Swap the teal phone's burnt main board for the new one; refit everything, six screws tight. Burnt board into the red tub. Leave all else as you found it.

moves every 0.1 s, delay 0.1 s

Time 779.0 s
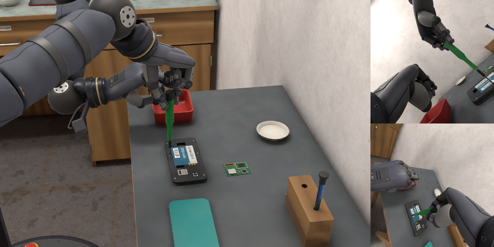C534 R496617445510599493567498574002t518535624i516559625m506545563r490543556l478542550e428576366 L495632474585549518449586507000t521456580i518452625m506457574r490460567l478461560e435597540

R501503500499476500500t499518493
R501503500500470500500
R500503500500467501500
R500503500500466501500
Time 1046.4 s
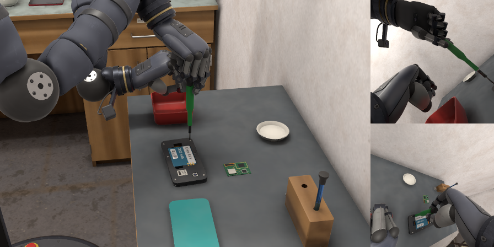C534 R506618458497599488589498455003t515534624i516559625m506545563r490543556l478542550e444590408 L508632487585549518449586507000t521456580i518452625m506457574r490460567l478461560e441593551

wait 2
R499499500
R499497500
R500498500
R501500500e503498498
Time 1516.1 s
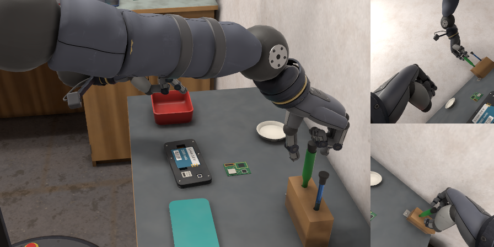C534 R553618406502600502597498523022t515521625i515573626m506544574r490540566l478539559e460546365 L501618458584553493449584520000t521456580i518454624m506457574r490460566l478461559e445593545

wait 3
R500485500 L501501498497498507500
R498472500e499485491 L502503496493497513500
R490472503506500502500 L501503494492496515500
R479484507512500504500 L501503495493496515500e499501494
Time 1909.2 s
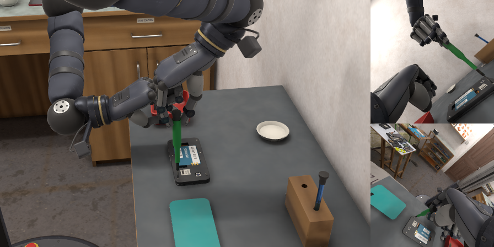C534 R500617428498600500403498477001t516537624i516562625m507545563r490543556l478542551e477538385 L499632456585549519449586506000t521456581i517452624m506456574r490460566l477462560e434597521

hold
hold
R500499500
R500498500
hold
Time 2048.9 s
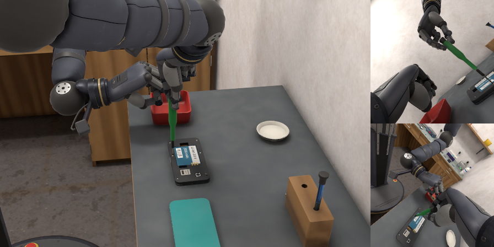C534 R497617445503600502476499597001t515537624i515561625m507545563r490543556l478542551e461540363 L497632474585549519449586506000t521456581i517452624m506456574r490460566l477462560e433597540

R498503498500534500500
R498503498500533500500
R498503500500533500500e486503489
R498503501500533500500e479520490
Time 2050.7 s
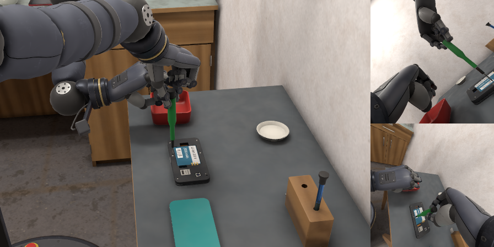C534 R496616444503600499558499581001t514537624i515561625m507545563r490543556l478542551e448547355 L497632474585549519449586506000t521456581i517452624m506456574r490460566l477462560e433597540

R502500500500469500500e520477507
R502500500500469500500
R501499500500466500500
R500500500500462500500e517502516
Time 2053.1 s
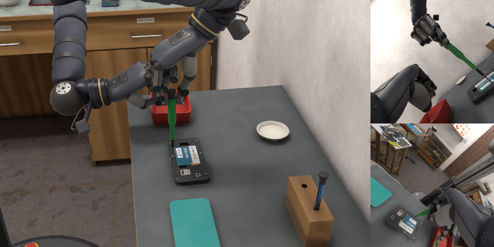C534 R497617446497600503403498477001t516537624i515561625m507545563r490543556l478542551e481539395 L497632474585549519449586506000t521456581i517452624m506456574r490460566l477462560e433597540

hold
R500501500
R500502500
hold
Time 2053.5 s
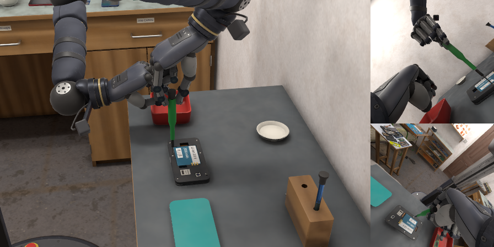C534 R497617446497600503403498477001t515537624i515561625m507545563r490543556l478542551e481539396 L497632474585549519449586506000t521456581i517452624m506456574r490460566l477462560e433597540

hold
R500499500
R500498500
hold
R499499499
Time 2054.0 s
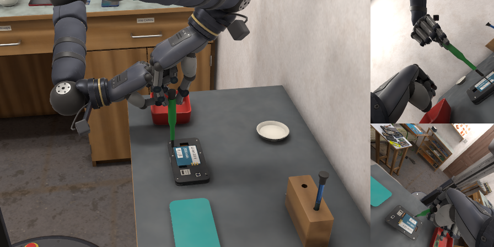C534 R497617446497600503403498477001t515537624i515561625m507545563r490543556l478542551e481539396 L497632474585549519449586506000t521456581i517452624m506456574r490460566l477462560e433597540

hold
R500500500
hold
hold
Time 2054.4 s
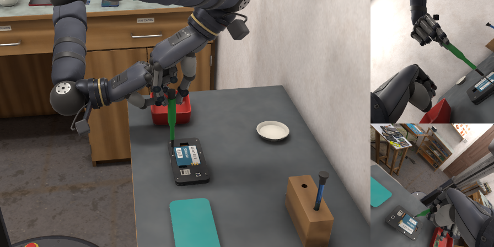C534 R497617445498600503403498477001t515537624i515561625m507545563r490543556l478542551e481539395 L497632474585549519449586506000t521456581i517452624m506456574r490460566l477462560e433597540

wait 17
R500501499
hold
R500500500
hold
hold
hold
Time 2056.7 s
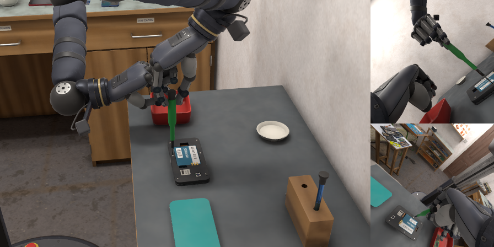C534 R497617445497600503403498477001t515537624i515561625m507545563r490543556l478542551e481539395 L497632474585549519449586506000t521456581i517452624m506456574r490460566l477462560e433597540

R499501500
hold
R500501500
hold
R500501500
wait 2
R500499500
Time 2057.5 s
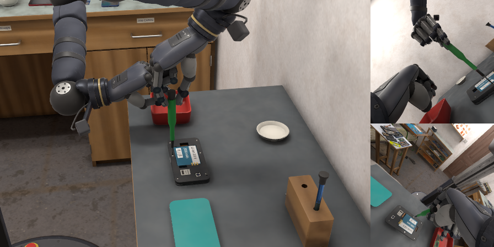C534 R497617445497600503403498477001t515537624i515561625m507545563r490543556l478542551e481540395 L497632474585549519449586506000t521456581i517452624m506456574r490460566l477462560e433597540

R500498500
hold
hold
R500500500
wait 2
R500501500
R500502500
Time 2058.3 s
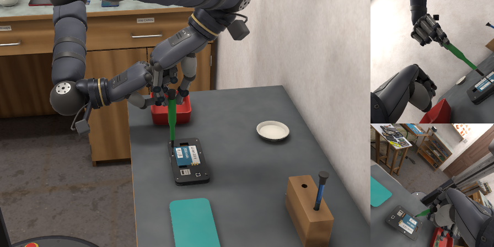C534 R497617445497600503403498477001t515537624i515561625m507545563r490543556l478542551e481539395 L497632474585549519449586506000t521456581i517452624m506456574r490460566l477462560e433597540

R500502500
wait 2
R500502499
hold
R500503500
R500503500500501500500
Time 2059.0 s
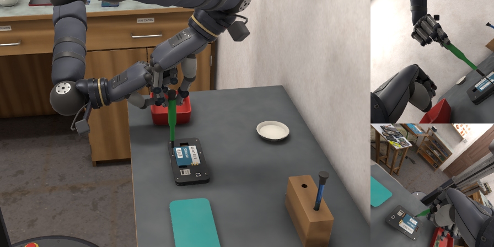C534 R497617445497600503403498477001t515537624i515561625m507545563r490543556l478542551e481540395 L497632474585549519449586506000t521456581i517452624m506456574r490460566l477462560e433597540

R500503500500507500500
R500503500500514500500
R500503499500523500500
R499503498500530500500e491503478
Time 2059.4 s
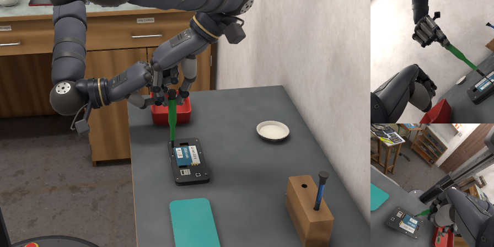C534 R497617446498600503400498496001t514537624i516561625m507545563r490543556l478542551e479541392 L497632474585549519449586506000t521456581i517452624m506456574r490460566l477462560e433597540

R499503498500534500500
R500503498500534500500
R500503498500534500500e486503473
R499503499500534500500t504519493i503483494
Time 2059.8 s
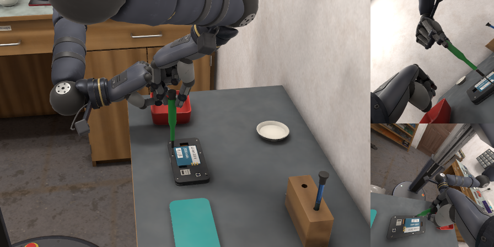C534 R497617445500600503407499538001t514537624i516561625m507545563r490543556l478542551e476542384 L497632474585549519449586506000t521456581i517452624m506456574r490460566l477462560e433597540

R499503499500535500500
R499503498501533500500
R499503498501527500500e485499478
R499503499500520500500
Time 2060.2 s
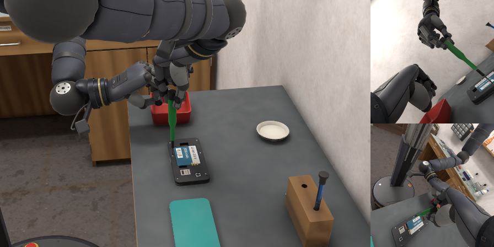C534 R497617445501600503439498579001t515537624i516561625m507545563r490543556l478542551e467542371 L497632474585549519449586506000t521456581i517452624m506456574r490460566l477462560e433597540

R500503499500511500500
R500503500500504500500
hold
hold
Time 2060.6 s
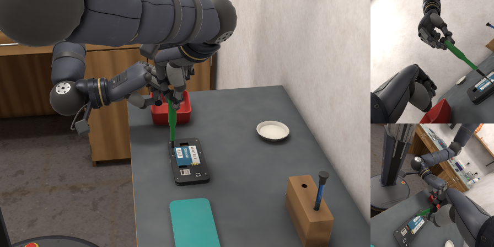C534 R497617445502600503447499585001t515537624i516561625m507545563r490543556l478542551e466541368 L497632474585549519449586506000t521456581i517452624m506456574r490460566l477462560e433597540

R499503499500507500500
R499503499500515500500
R499503499500524500500
R498503499500530500500e485496482
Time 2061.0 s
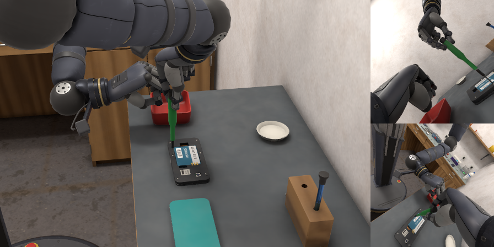C534 R497617445503600503460499592001t515537624i516561625m507545563r490543556l478542551e464541366 L497632474585549519449586506000t521456581i517452624m506456574r490460566l477462560e433597540

R498503499500533500500
R499503498500534500500
R499503499500533501500
R498503500500532501500e488501490
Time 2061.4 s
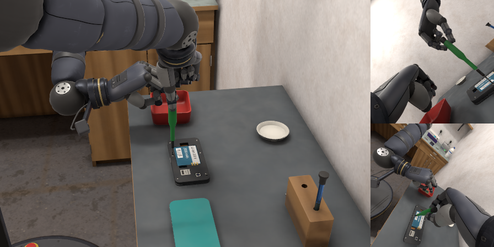C534 R497617444504600501507499600001t515537624i516561625m507545563r490543556l478542551e458538359 L497632474585549519449586506000t521456581i517452624m506456574r490460566l477462560e433597540

R497503501500532500500e480518490
R498503500500533500500
R499503499500529500500
R500503499500522500500
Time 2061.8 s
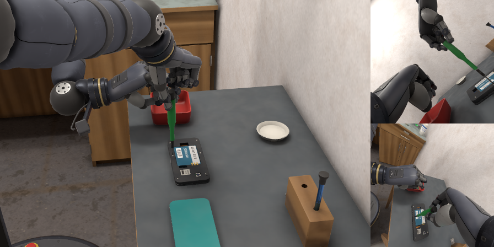C534 R496617445503600500551499586001t515537624i516561625m507545563r490543556l478542551e451543356 L497632474585549519449586506000t521456581i517452624m506456574r490460566l477462560e433597540

R500503499500513500500
hold
hold
hold
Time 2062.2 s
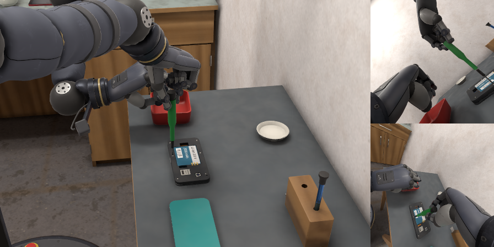C534 R496617445503600499563498577001t516537624i516561625m507545563r490543556l478542551e448548355 L497632474585549519449586506000t521456581i517452624m506456574r490460566l477462560e433597540

R499503500500507500500
R499503500500515500500
R499503501500524500500
R499503500499531500500
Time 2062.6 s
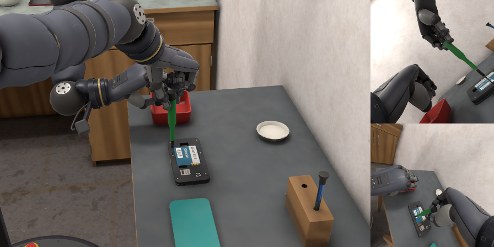C534 R496617445503600499577498563001t516537624i516561625m507545563r490543556l478542551e445553357 L497632474585549519449586506000t521456581i517452624m506456574r490460566l477462560e433597540

R499503500500534500500
R499503501500534500500
R500503501500535501500
R500503500499535501500
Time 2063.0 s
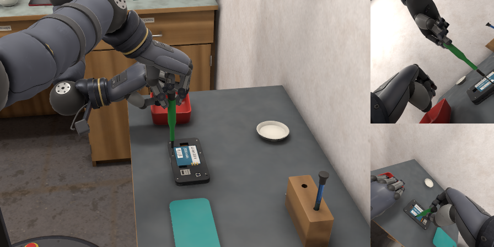C534 R496617445502600498597498525001t516537624i516561625m507545563r490543556l478542551e444562362 L497632474585549519449586506000t521456581i517452624m506456574r490460566l477462560e433597540

R500503500499534500500e506525529
R499503501499533500500
R499503501499528500500
R499503500499520500500
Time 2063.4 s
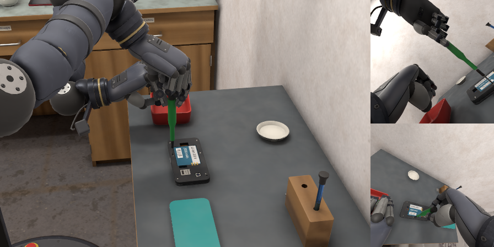C534 R496617445501600497597498477001t516537624i516561625m507545563r490543556l478542551e446573373 L497632474585549519449586506000t521456581i517452624m506456574r490460566l477462560e433598540

R499503499500511500500
hold
hold
hold
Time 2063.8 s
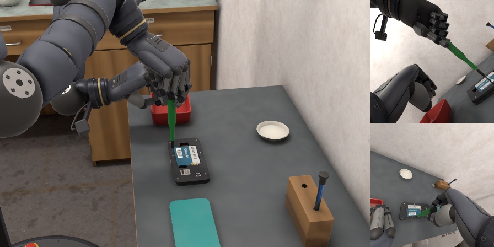C534 R496617445501600497593498464001t516537624i516561625m507545563r490543556l478542551e446577379 L497632474585549519449586506000t521456581i517452624m506456574r490460566l477462560e433598540

R500501500499500501500
R500500500
R500498500
R500496500500498500500
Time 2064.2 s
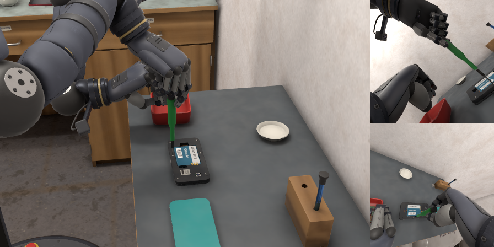C534 R496617445500600496593498464001t516537624i516561625m507545563r490543556l478542551e447577379 L497632474585549519449586506000t521456581i517452624m506456574r490460566l477462560e433598540

R500497500501489500500e500490487
R500499499501476500500
R500499499500461500500
R499500498500450500500e493463457
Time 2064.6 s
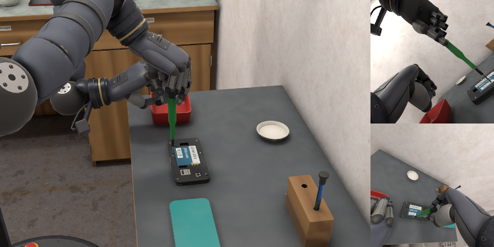C534 R496616445501600497600499497001t516537624i516561625m507545563r490543556l478542551e446570370 L497632474585549519449586506000t521456581i517452624m506456574r490460566l477462560e433597540

R500500498501445500500
R500500499501444501500
R501499500501449501500
R501498500501455500500e515461489
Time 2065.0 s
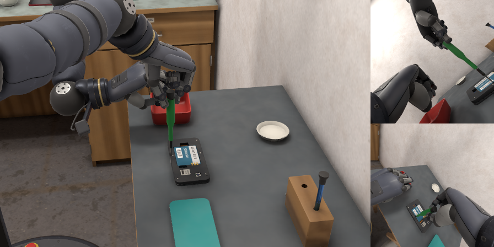C534 R496616444502600498578500562001t516537624i516561625m507545563r490543556l478542551e445557358 L497632474585549519449586506000t521456581i517452624m506456574r490460566l477462560e433597540

R501499500501459500500
R502499499501463500500e523465502
R502499500501466500500
R503499500501466500500
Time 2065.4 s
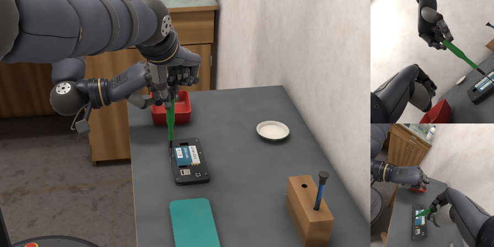C534 R496616444503600500525499597001t516537624i516561625m507545563r490543556l478542551e454539356 L497632474585549519449586506000t521456581i517452624m506456574r490460566l477462560e433597540

R501500500500463501500
R501499501500460500500e518503518
R500499502501457500500
R501499502501451500500
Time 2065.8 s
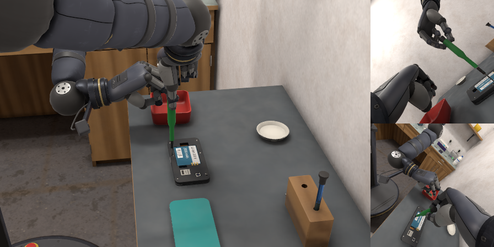C534 R497616444503600501476500597001t516537624i516561625m507545563r490543556l478542551e460539361 L497632474585549519449586506000t521456581i517452624m506456574r490460566l477462560e433597540

R500500501500446501500e530504539
R501500502500444500500
R501500502499443500500
R500500502499443500500e525496546
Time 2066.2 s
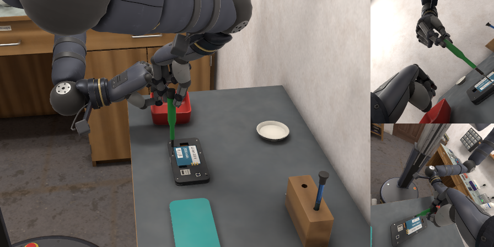C534 R497616445500600504409498542001t516537624i516561625m507545563r490543556l478542551e474542381 L497632474585549519449586506000t521456581i517452624m506456574r490460566l477462560e433597540

R500499501499447499500
R500500500499457499500
R500501499499470500500
R501501499499485500500
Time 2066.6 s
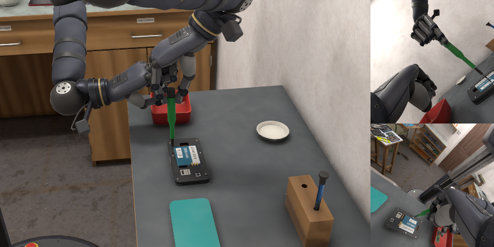C534 R497616446498600503401499484001t516537624i516561625m507545563r490543556l478542551e480540392 L497632474585549519449586506000t521456581i517452624m506456574r490460566l477462560e433597540

hold
R500501500
hold
R499501500
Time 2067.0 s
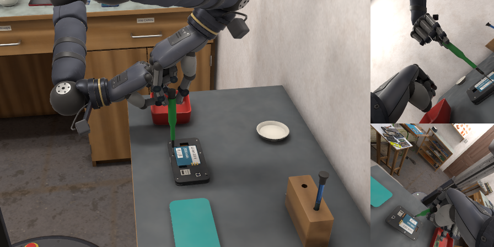C534 R497616445498600502403499476001t516537624i516561625m507545563r490543556l478542551e481540395 L497632474585549519449586506000t521456581i517452624m506456574r490460566l477462560e433597540

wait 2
R500500501
R499499502
R499500502
Re501497501
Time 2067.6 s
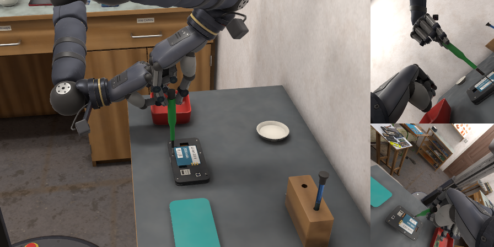C534 R497616446498600502403499477001t516537624i516561625m507545563r490543556l478542551e481540395 L497632474585549519449586506000t521456581i517452624m506456574r490460566l477462560e433597540

R500501500
hold
hold
hold
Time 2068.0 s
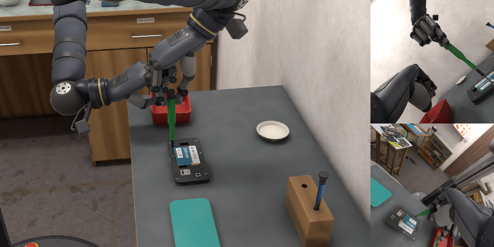C534 R497617446498600502403499476001t516537624i516561625m507545563r490543556l478542551e481540396 L497632474585549519449586506000t521456581i517452624m506456574r490460566l477462560e433597540

hold
hold
hold
Rt502519493
hold
hold
hold
hold
hold
hold
R499500500
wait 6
R500499501
hold
hold
